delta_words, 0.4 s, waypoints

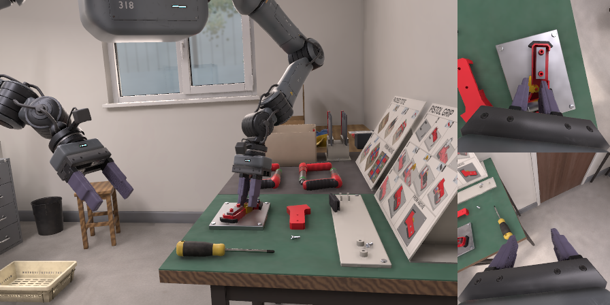R -234 192 710, 62 71 -34, -49 0 -87, 68. L 30 311 1003, -20 94 -27, -80 0 60, 23. Base. Camera 350, -1 17 99, 100 6 0

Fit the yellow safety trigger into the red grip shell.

L right 0 open 15 B500500500
